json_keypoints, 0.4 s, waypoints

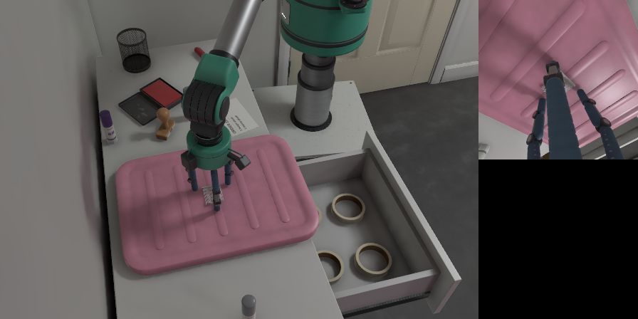R 495 892 964, 0 0 -100, 12 -99 0, 83. Camera 500 1661 1952, -6 -66 -75, -99 11 -1
{"arm": {"points": [495.6, 892.7, 1084.4, 489.3, 943.6, 964.3, 501.5, 841.3, 964.5]}}

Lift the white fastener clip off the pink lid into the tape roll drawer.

{"arm": {"points": [496.0, 892.5, 1082.8, 491.5, 929.6, 962.8, 500.4, 855.2, 962.8]}}
